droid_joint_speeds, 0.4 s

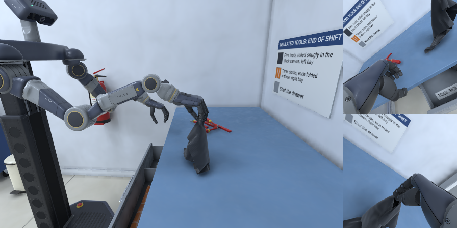R joints 0 63 -8 47 5 -52 9, 792 -142 1042, 34 9 -94, 94 -1 34, 0, tips 14 43 125, 27 48 125, 4 53 127, -13 47 122, -27 49 109. L joints 42 37 -64 97 14 -69 32, 578 165 928, 18 -5 -98, -98 0 -18, 36, tips 15 -22 124, 21 -72 125, 4 -73 125, -12 -73 122, -27 -75 109. Torso joints 612. Base. Camera 758 -829 1282, -11 95 -30, 99 10 -4

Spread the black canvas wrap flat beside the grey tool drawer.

[0.00, 0.03, 0.00, -0.09, 0.01, 0.05, -0.01, 1.00, 0.000, 0.000, 0.000, 0.000, 0.000, 0.000, 0.000, 0.000, 0.000, 0.000, 0.000, 0.000, 0.000, 0.000, 0.000, -0.03, 0.02, 0.01, -0.05, 0.01, 0.02, 0.00, 0.63, 0.000, 0.000, 0.000, 0.000, 0.000, 0.000, 0.000, 0.000, 0.000, 0.000, 0.000, 0.000, 0.000, 0.000, 0.000, 0.000, 0.038, -0.001, 0.000]
